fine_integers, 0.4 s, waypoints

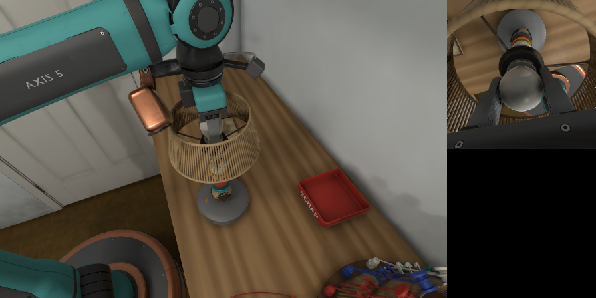R 509 161 1105, -1 0 -100, 12 -99 0, 45. Camera 518 -183 1441, 2 65 -76, 99 -12 -7
50926,16089,110527,-31336,-1906,121,4550

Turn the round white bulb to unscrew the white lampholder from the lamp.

50913,16049,110520,-31337,-1992,65,5650
